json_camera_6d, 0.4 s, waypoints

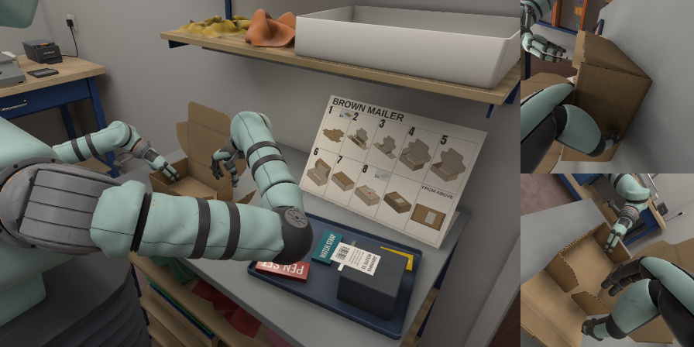R -89 15 916, 6 79 60, -74 -36 56, 46, tips 13 10 105, 18 69 106, 3 69 105. L -282 15 1119, 45 62 64, -73 -15 66, 5, tips 10 -33 102, 18 -49 104, 4 -52 104. Base. Camera 1415, -1 -85 -52
{"right": {"position": [-0.089, 0.015, 0.916], "rotation": [-0.665, 0.486, -0.568, -0.744, -0.365, 0.559], "gripper": 0.046, "thumb": [0.013, 0.010, 0.105], "index": [0.018, 0.069, 0.106], "middle": [0.003, 0.069, 0.105]}, "left": {"position": [-0.282, 0.015, 1.119], "rotation": [-0.507, 0.771, -0.384, -0.734, -0.153, 0.662], "gripper": 0.005, "thumb": [0.010, -0.033, 0.102], "index": [0.018, -0.049, 0.104], "middle": [0.004, -0.052, 0.104]}, "base": [0.000, 0.000, 0.000]}

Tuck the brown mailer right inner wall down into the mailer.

{"right": {"position": [-0.049, 0.033, 0.888], "rotation": [-0.667, 0.393, -0.633, -0.741, -0.436, 0.511], "gripper": 0.081, "thumb": [0.013, -0.011, 0.104], "index": [0.018, 0.088, 0.105], "middle": [0.004, 0.090, 0.105]}, "left": {"position": [-0.282, 0.025, 1.127], "rotation": [-0.514, 0.774, -0.369, -0.733, -0.174, 0.657], "gripper": 0.001, "thumb": [0.014, -0.043, 0.099], "index": [0.017, -0.041, 0.101], "middle": [0.004, -0.050, 0.103]}, "base": [0.000, 0.000, 0.000]}
